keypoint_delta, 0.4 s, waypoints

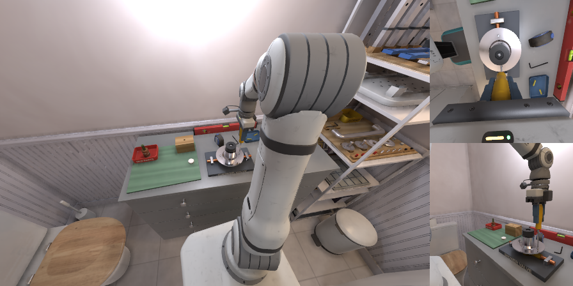R 132 470 522, 0 100 0, -16 0 99, 27. Base. Camera 664, 0 70 71, 100 0 0

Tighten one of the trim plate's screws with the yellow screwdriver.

R500504500484500529516500472 B501500500
